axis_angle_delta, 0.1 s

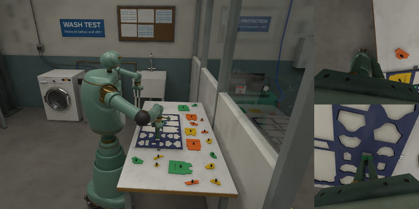R 390 -222 48, 0 0 -100, 18 -98 0, 11. L 291 447 125, 0 1 -100, 82 -57 -1, 26. Base. Camera 175 -1469 827, 15 91 -39, 99 -16 1

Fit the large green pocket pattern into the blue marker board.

right position: 0.0 0.1 -0.8; gripper: 0.0
left position: 0.0 0.0 0.0
base: 0.0 0.0 0.0
